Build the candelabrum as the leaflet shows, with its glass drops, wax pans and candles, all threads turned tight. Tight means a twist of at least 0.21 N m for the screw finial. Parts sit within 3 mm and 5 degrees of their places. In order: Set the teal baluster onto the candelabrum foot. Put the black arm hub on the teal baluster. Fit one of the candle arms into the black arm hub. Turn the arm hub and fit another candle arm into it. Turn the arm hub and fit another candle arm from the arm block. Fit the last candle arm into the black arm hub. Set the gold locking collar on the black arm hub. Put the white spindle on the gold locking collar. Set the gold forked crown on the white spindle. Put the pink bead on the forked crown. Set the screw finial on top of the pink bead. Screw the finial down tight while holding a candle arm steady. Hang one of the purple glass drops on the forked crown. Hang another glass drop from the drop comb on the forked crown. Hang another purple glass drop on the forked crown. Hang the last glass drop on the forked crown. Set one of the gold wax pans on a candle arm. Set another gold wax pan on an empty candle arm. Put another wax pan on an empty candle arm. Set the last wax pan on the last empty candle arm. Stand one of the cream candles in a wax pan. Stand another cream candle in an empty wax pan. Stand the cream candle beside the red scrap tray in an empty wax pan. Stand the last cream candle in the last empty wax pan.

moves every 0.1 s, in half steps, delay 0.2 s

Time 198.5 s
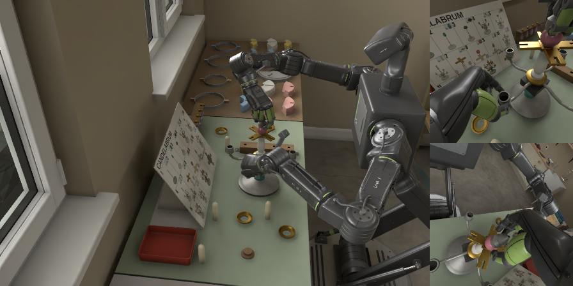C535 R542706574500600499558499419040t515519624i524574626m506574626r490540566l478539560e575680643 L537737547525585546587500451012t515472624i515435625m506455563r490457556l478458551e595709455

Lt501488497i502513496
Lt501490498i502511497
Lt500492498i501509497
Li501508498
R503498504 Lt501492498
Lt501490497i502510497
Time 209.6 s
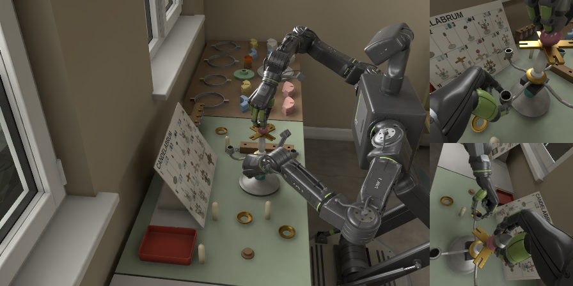C535 R543707575501600500438500421021t509528624i526563625m506566626r490543556l478542551e587665665 L538737547525585546587500451012t515472624i515435625m506455563r490457556l478459551e595709454

R495470513500506500500t505477500i498529498m500523499r500499503l500499503 L507456495499502502500t500522500i500478500m500502507r500501504l500501503
R483486529500510500500t505482500i497523499m500517499r500498506l501498506 L524460465496520507500t500517500i500483500m500501509r500502507l501502506
R473510545500514500500i497510500r500500504e510504521 L542478434491538513500m500500506r500501504l500501504
R475518541500512500500i499499501r500500504l500500503 L550502420489550517500m500499504r500499504l500500503
R482512531499510502500t501500501r500500502l500500502 L550524422489554517500r500500502l500500502
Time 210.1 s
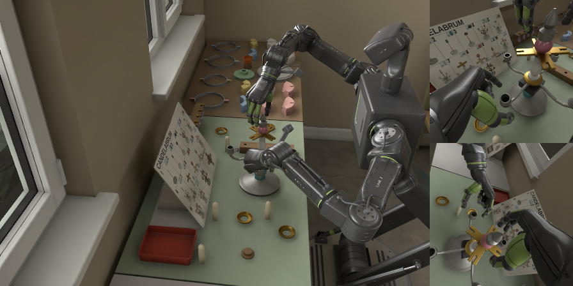C535 R541703579501600500434501425068t513506624i525590625m506588625r490542560l478540555e588663666 L540731544526586544584502446043t515493624i515413625m506457570r490459560l478460554e597707453

R492506516r500500502l500500502 L545550433489554517500r500500502
L539570446488554519500m500500501
Rr500499501 L535582453488554519500r500501501l501500501
Rr500499501 L531588455488554519500r500501501
L531590457488552519500r500501501
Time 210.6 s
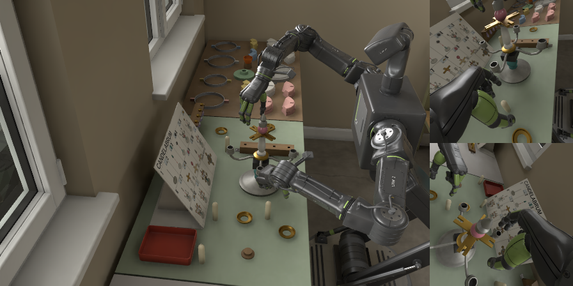C535 R536707585500600500429500430070t515504625i524590625m506590625r490541565l478539559e590665670 L552741523527594522549506413047t515496624i515411625m506456574r490459564l478460558e609703447

L530586459489548517500l500501501
Rr500500501 L523572471492536512500
L513554487495520506500
L507530495496508503500
L503508499
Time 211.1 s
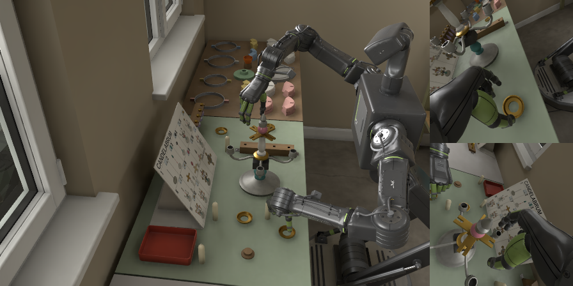C535 R536707585500600500429500430070t515504625i524590625m506590625r490540565l478539559e590665670 L559762512518598504510502400047t515496624i515411625m506456574r490460566l479461559e611705446

L502498501499500502500
L501496503
hold
Rt500498500i498502500m500494499
Rt500493500i496508500m499475490
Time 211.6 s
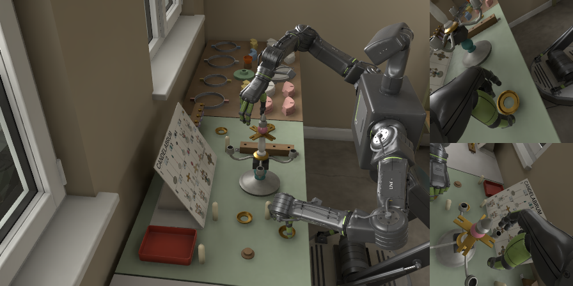C535 R536706585500600500429500430070t515504625i524590625m506590625r490540566l478539559e590665670 L560768511516599501503501400047t515496624i515411625m506456574r490460566l479461560e611706446

Rt500488499i493513499m499461473
Rt500486498i493513498m500464458
Ri498508498m499480463
Ri498503499m501493478
Ri498501500m501498493
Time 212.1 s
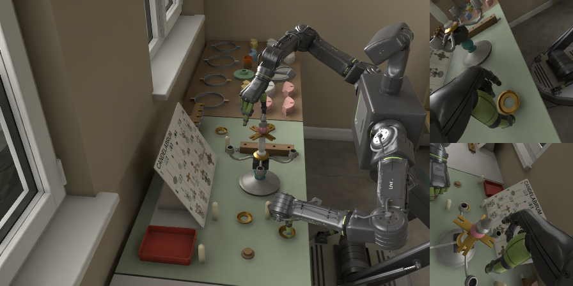C535 R536707585500600500429500430069t515491624i518604624m505547589r490540566l478539559e590665670 L559768511516599501503501400047t515496624i515411625m506456574r490460566l479461560e611706446

Rm501500496
hold
R499500506t500510502i499495502
R489508521500506500500t501516500i500488501
R475518541500514500500t500515498i500488501
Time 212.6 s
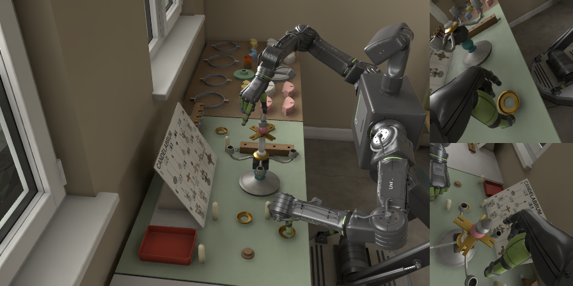C535 R536707585500600500429500430071t515488623i515604624m506544574r490540566l478539559e590665670 L559768511516599501503501400047t515496624i515411625m506456574r490460566l479461560e611706446

R459528562500520500500t500511494i500489496
R449536579500524500500t500511487i500489488
R445540587500528500500t501510486i501488483e510520525
R446538585500528500500t501511489i501490487e510516521
R447538583500528500500t501512494i501490493e505518516
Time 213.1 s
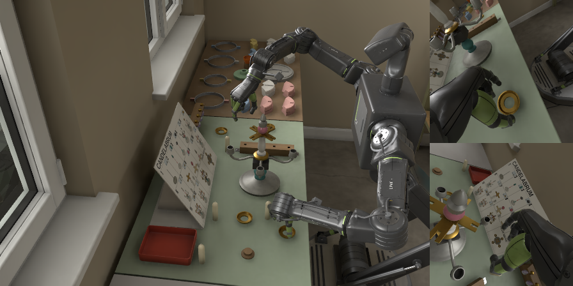C535 R526714600501600500418501442037t515512615i515583618m506544574r490540566l478539559e591669675 L559768511516599501503501400047t515496624i515411625m506456574r490460566l479461560e611706446

R444538584502528501500t501508497i501490498e503520513
R443538586501528503500t501504499i501495500
R446540585499528502500t501500500i500495500
R446538585500526500500t500499500
R444538584502526501500t500502500i500498500
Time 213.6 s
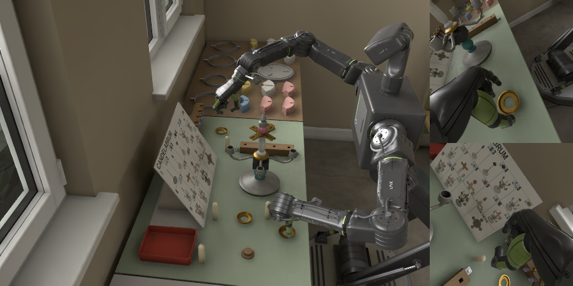C535 R510725622501600500406500466018t517524606i517570608m506544574r490540566l478539559e593674679 L559768511516599501503501400047t515496624i515411625m506456574r490460566l479461560e611706446

R445538582502528501500t500501500
R445538582499528502500t500504499i501495498m500500499r500500499e483520485
R444538584499528502500t500502500i500499500m500500501r500499500
R444538584502528501500t500504499i500496499m500500499r500500499
R444538584502528501500t500500501i499502501m500500501r500500501
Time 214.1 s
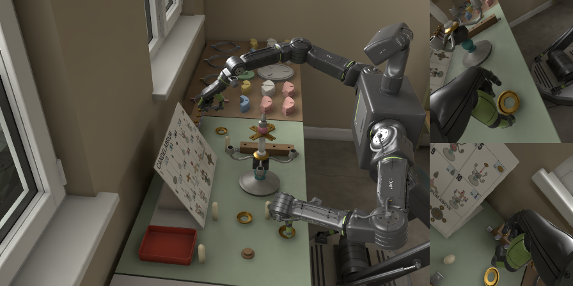C535 R496735642501600499401501488015t517525606i517566607m506544574r490540566l478539559e590682678 L559768511516599501503501400047t515496624i515411625m506456574r490460566l479461560e611706446

R447538578501526503500
R462540557501518503500
R478538534502510501500i500501500
R493522514
R500506504499502502500r500500499
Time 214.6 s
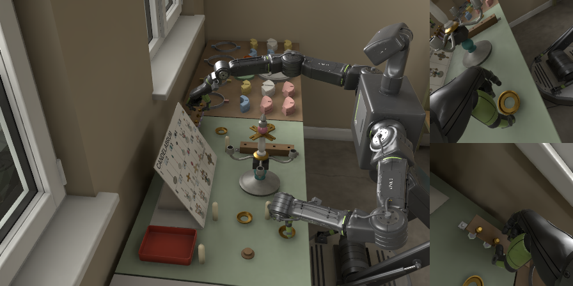C535 R481746663501600499401501512013t517527607i517566608m506544574r490540567l478539559e582692667 L559768511516599501503501400047t515496624i515411625m506456574r490460566l479461560e611706446

R502498501
hold
R503500499
R503510499
R503522499502500501500
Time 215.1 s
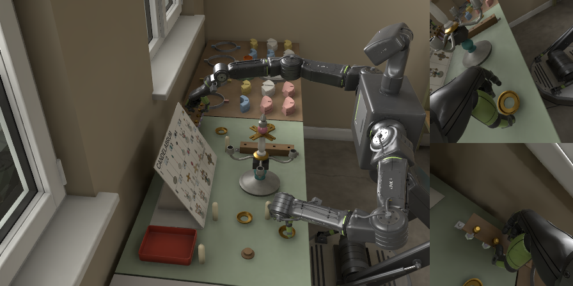C535 R480749665500600499401500514014t517527607i517567608m506544574r490540566l478539559e580694665 L560768511516599501503501400047t515496624i515411625m506456574r490460566l479461560e611706446

R503522499
R503514499
R502506501
hold
hold
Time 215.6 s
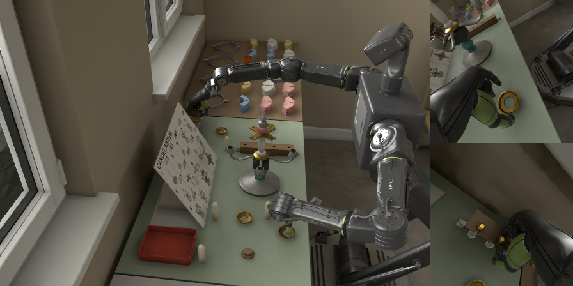C535 R480754664500600500401500514014t517527607i517567608m506544574r490540566l478539559e580697665 L559768511516599501503501400047t515496624i515411625m506456574r490460566l479461560e611706446

hold
hold
hold
R504496500
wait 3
R504500502t500505499i500495500
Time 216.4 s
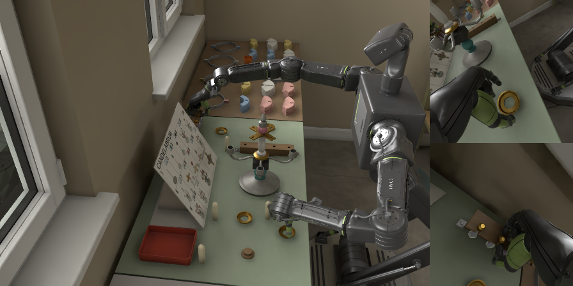C535 R480754664500600500401500514014t517527607i517567608m506544574r490540566l478539559e580697665 L559768511516599501503501400047t515496624i515411625m506456574r490460566l479461560e611706446

R503502504
R503502504t500505500i500495500
Ri500495500
hold
Rt500501500i500495500
Rt500499499i500498499
